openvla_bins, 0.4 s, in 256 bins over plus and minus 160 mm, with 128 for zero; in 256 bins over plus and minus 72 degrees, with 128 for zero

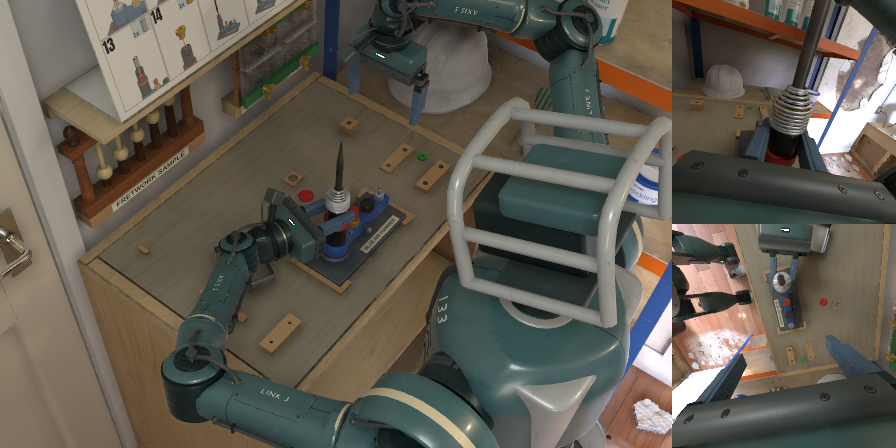R 78 -200 1326, -3 65 76, -80 -47 37, 110. L 9 -25 1437, 81 -37 46, 58 63 -51, 34. Base. Camera 2101, 4 -65 -76

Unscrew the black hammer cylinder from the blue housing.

128 128 128 128 128 128 255 127 126 129 131 91 85 57 128 128 128
